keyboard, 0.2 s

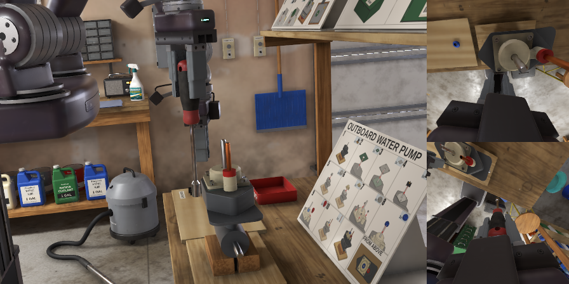R -47 101 805, -1 100 0, 68 1 -73, 32. L -44 276 1053, 1 100 0, -12 0 -99, 19. Base. Camera 533, -2 23 97, 100 7 0

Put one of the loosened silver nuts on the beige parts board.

R> x10 L> f10 s1
